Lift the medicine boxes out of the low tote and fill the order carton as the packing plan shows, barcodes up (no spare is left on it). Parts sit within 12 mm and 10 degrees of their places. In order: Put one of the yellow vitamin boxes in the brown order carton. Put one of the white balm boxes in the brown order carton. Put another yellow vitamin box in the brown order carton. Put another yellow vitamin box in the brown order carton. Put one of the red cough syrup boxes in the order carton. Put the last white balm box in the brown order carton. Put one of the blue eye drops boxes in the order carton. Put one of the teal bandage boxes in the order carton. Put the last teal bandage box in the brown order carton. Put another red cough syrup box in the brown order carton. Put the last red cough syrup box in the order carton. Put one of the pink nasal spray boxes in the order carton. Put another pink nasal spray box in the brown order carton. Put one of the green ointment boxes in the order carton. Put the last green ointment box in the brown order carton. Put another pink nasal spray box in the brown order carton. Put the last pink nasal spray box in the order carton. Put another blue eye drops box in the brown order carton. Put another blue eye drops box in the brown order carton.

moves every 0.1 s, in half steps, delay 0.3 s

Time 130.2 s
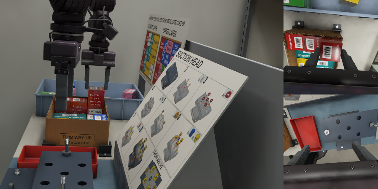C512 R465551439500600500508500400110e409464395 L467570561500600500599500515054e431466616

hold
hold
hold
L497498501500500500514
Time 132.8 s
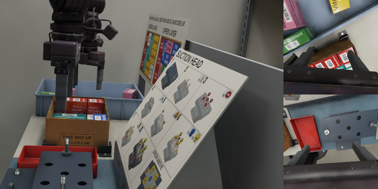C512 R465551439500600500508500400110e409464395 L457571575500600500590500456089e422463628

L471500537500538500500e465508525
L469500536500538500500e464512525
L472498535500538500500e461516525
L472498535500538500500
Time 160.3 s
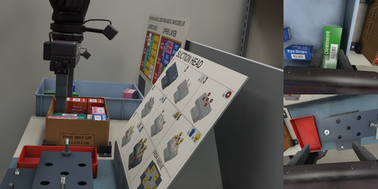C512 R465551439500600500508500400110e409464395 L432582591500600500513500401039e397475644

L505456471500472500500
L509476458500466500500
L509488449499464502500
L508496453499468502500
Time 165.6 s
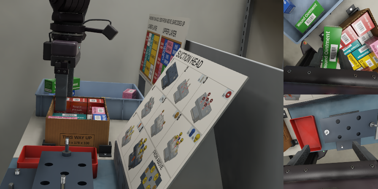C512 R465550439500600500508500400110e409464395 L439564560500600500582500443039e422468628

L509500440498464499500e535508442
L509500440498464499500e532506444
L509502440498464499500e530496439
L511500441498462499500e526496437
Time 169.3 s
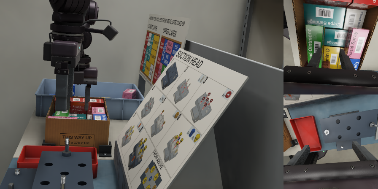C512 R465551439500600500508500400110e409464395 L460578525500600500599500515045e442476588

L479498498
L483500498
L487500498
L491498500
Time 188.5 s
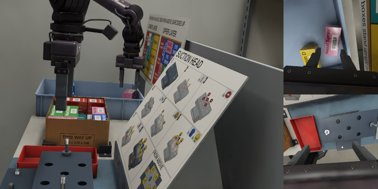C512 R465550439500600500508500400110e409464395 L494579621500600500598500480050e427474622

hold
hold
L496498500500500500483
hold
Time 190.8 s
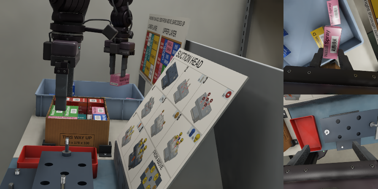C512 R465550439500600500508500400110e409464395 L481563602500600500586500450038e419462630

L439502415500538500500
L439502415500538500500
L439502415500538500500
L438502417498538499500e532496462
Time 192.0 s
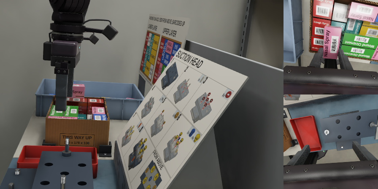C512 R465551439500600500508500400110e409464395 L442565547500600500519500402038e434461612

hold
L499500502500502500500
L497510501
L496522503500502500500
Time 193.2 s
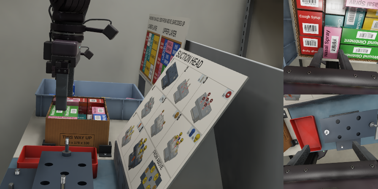C512 R465551439500600500508500400110e409464395 L440578544500600500514500401038e437468607

hold
hold
hold
L498500504
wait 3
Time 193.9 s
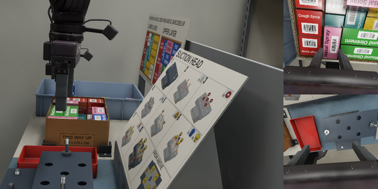C512 R465551439500600500508500400110e409464395 L440578544500600500514500401038e437469607

L497498501500500500514
L497498501500500500508
hold
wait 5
L499496502
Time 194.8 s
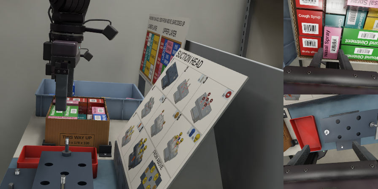C512 R465551439500600500508500400110e409464395 L440578544500600500514500401042e437469607

L499488502
L505478513498494499508
L519466534498482499500
L535466557500472500500
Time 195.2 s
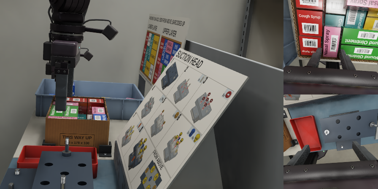C512 R465551439500600500508500400110e409464395 L440577544500600500514500401046e437469607

L547480576500466500500
L556492585500462500500
L557498588500462500500e468492542
L556498585500464500500
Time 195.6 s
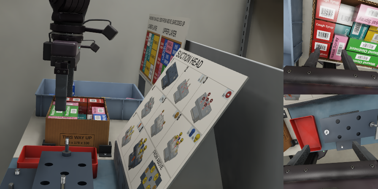C512 R465551439500600500508500400110e409464395 L447571555500600500533500406054e430464618

L556500585500464500500
L555500587500462500500
L556498585501462498500
L556498585501464498500
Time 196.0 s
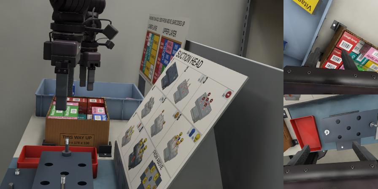C512 R465551439500600500508500400110e410463395 L459571572500600500555500417054e425463625

L556500585500464500500
L556498585500464500500
L556498585500464500500
L556500585501462498500
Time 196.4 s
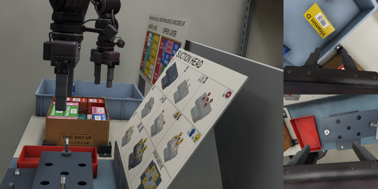C512 R465551439500600500508500400110e409463395 L472571591500600500577500436054e420464630

L555504583501462498500e524508478
L548512575500466500500e532518471
L542524560501470498500e533532469
L524532538501478498500
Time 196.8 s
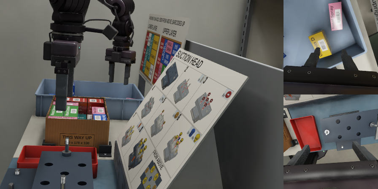C512 R465551439500600500508500400110e409463395 L487572612500600499593500464054e422467628

L508524515
L499512502
L496504498
hold
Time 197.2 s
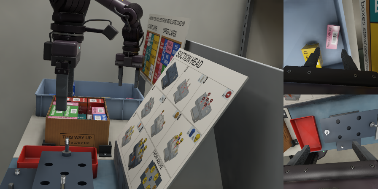C512 R465551439500600500508500400110e409464395 L494577622500600499598500480054e426472623

hold
hold
hold
hold
hold
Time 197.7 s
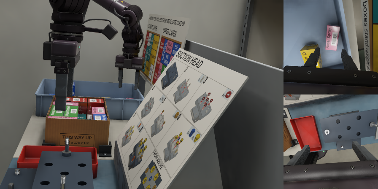C512 R465550439500600500508500400110e409464395 L494578621500600500598500480054e427473623

hold
L496506498500502500500
L495518497
L495542497502502501500
L497560501
L497556501
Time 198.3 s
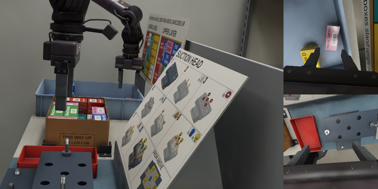C512 R465550439500600500508500400110e409464395 L493580621500600500598500479054e427473623

L498536499
L496516498
hold
hold
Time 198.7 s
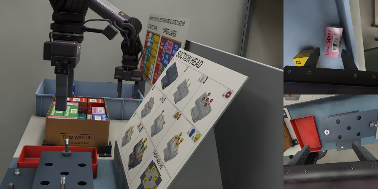C512 R465551439500600500508500400110e409464395 L493591621499600500598501478054e429480619

L497498501498500499478
hold
L497498501500500500500
hold
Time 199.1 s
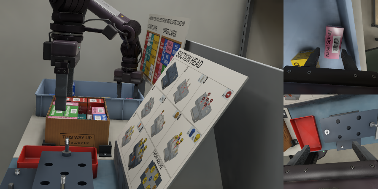C512 R465550439500600500508500400110e409464395 L493592621500600500598500478054e429482618

hold
hold
hold
hold
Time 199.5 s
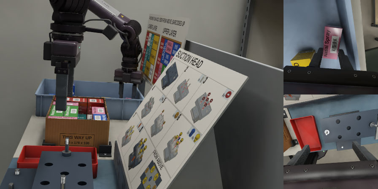C512 R465551439500600500508500400110e409464395 L493593621500600500598500478039e429482618

L496478500
L496456500
L497434501
L496418500
L496410498
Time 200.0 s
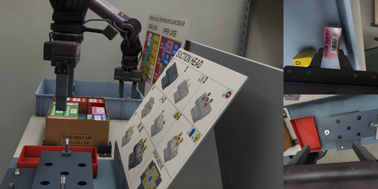C512 R465551439500600500508500400110e409464395 L493589621500600500598500478038e429481619

L495414496e494452508
L491430473500496500500e494460504
Re507496504 L484452446500494500500e497474501
L479474421500492500500
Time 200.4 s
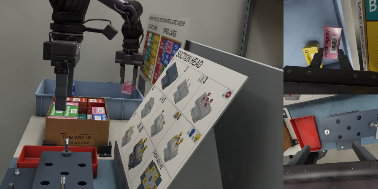C512 R465550439500600500508500400110e409464395 L493572621500600500598500478038e425471624

L478490405500490500500
L472502397499490502500
L476500395500492500500
L473500396500492500500
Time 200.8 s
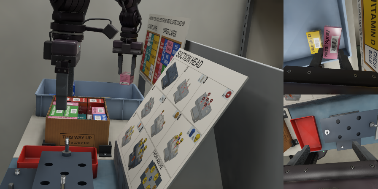C512 R465550439500600500508500400110e409463395 L490563607500600500599500483038e423464626

L474500398498490499500e527502468
Re505496503 L474502398498490499500
L473502396500492500500e532508458
L472502397500492500500e533508451
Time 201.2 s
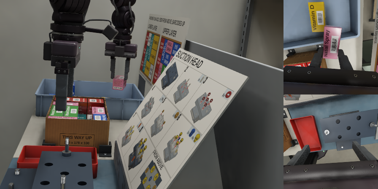C512 R465551439500600500508500400110e409464395 L485563584500600500600500490038e426465623

L476498399500490500500e533508445
L474502398499490502500e534502439
L475500396498492499500e532490429
L474502398498492499500e529496427
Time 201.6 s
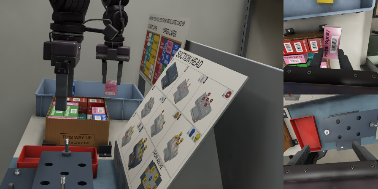C512 R465551439500600500508500400110e409463395 L479564561500600501600500498038e433466614

L473500400500490500500
L474498398500490500500e523504420
L474500398498492499500e518496413
Re505504503 L474502403498492499500e513502415
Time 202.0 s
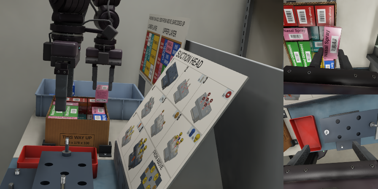C512 R465551439500600500508500400110e409464395 L474564538500600500600500505038e440466599

L477502411498492499500e505514420
Re505502503 L482498431500494500500e502512436
L486498455500496500500e501506456
L492500480
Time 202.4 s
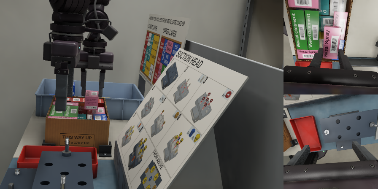C512 R465551439500600500508500400110e409464395 L468565513500600500599500513038e444467577

hold
hold
hold
L497498501
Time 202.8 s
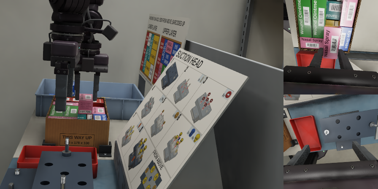C512 R465551439500600500508500400110e409464395 L466565506500600500599500514038e444468571

hold
L497504501
L497514501
L497526501
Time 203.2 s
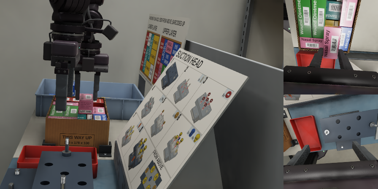C512 R465551439500600500508500400110e409464395 L466565506500600500599500514038e444468571

L497536501
L500540500
L498538499
L498530499
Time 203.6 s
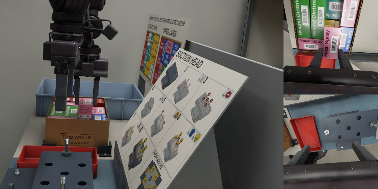C512 R465551439500600500508500400110e409464395 L466569506500600500599500514038e444470570

L498522499
L497512501
hold
hold
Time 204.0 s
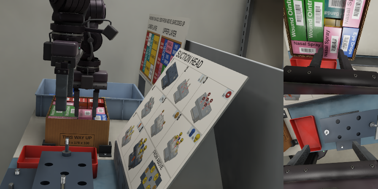C512 R465551439500600500508500400110e409464395 L467577505500600500599500514038e443475568

hold
hold
hold
L498498504
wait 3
L498498504500500500514
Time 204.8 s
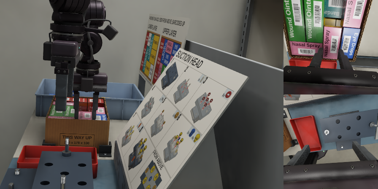C512 R465551439500600500508500400110e409464395 L466579505500600500599500514038e443476568

L498498504500500500508
hold
L497498501
L497494501
L497486501
L496474518500500500504
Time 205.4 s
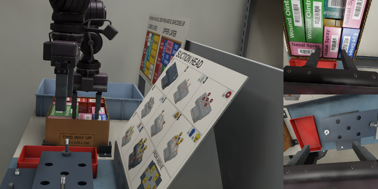C512 R465551439500600500508500400110e409464395 L467578506500600500599500514047e443476568

L494462548
L494466577498502499500e502468574
L491482600498504499500
L489494610500504500500
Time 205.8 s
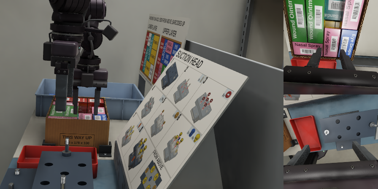C512 R465551439500600500508500400110e409464395 L466573510500600500599500514046e444473574

L490498613
L490500611502504501500
L488502612e469484583
L490500611500504500500e461480584
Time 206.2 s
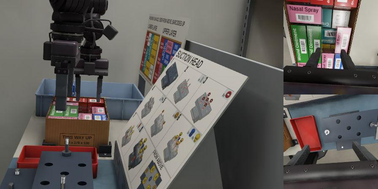C512 R465551439500600500508500400110e410463395 L465571530501600500599499512050e442469590

L490500613
L490500613500502500500
L489500615501504503500
L490500611
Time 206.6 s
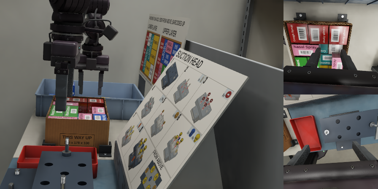C512 R465551439500600500508500400110e409464395 L463571555501600500600499509050e435466610

L489500610500502500500
L490500611501504498500e437506556
L490500613e435508551
L490502613500502500500e436514544
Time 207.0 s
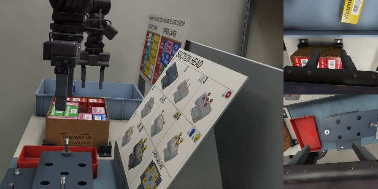C512 R465551439500600500508500400110e409463395 L462571580500600500600500507050e422464627

L490500611500504500500e440518535
L489500610502504501500e449512526
L490500607e456504521
L493498592500502500500e469498514
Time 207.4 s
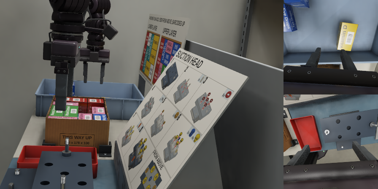C512 R465550439500600500508500400110e409464395 L460572608500600499600500504050e403467642

L493500570
L495500542
L497500516
hold
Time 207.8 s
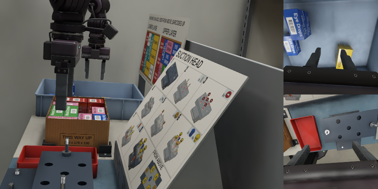C512 R465550439500600500508500400110e409464395 L458572627500600499600500502050e396468645

hold
hold
hold
L498498499500502500500
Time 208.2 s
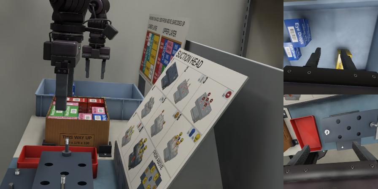C512 R465550439500600500508500400110e409464395 L458572630500600499600500502050e394468646

L499498497
hold
hold
hold
B499498505
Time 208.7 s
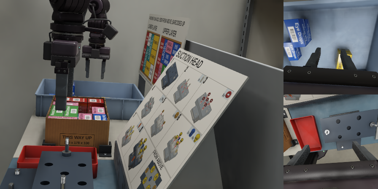C512 R465550439500600500508500400110e409464395 L458572630500600500600500501050e394468646

B495494519
L496498498 B491488537
B488483549
B487482550
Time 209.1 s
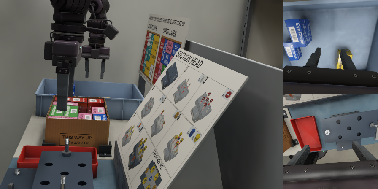C512 R466550440500600500509500400110e410464395 L457572631500600500600500503050e393468645

B489486541
B494492524
hold
hold
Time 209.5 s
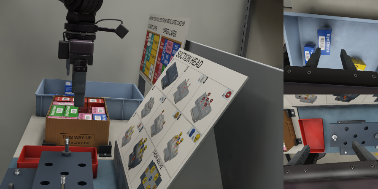C512 R471550449500600500525500403110e424464396 L432572636500600500598500518050e367468641

hold
hold
hold
hold
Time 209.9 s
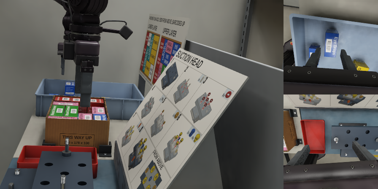C512 R473551451499600500526500403110e426464397 L432572637500600500598500519050e366468641

hold
hold
hold
hold
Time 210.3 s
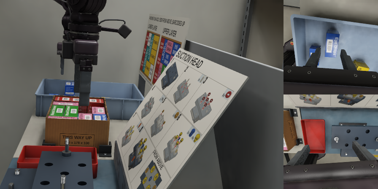C512 R472550450500600500526500403110e425464397 L431572637500600500598500519050e365468641

L498522499
L501544498500502500500
L501548498
L500536500
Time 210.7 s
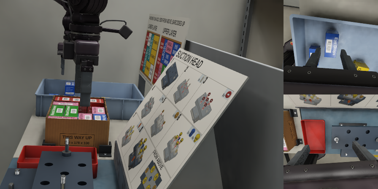C512 R472551451500600500526500403110e425464397 L432573637500600500598500519050e365468641

L497520500
L497504498501500498500
L497498498
L498496499500500500482
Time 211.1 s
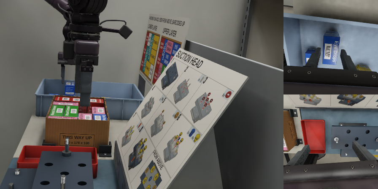C512 R472551451500600500526500403110e425464397 L432582637500600499598500518050e370471640

hold
hold
hold
hold
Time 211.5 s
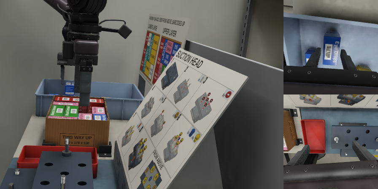C512 R472550450500600500526500403110e425464397 L432582637500600500598500518050e370471640

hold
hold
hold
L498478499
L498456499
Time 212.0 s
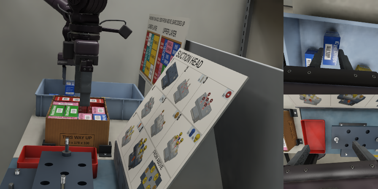C512 R472550451500600500526500403110e425464397 L432582637500600500598500518038e370471640

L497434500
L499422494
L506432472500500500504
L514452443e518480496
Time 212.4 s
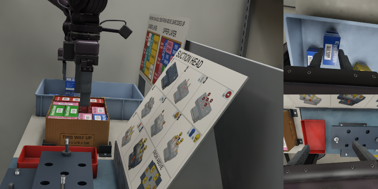C512 R472550451500600500526500403110e425464397 L432576637500600500598500518039e368470640

L523474418e542480491
L529490400500502500504
L531498394
L528500394
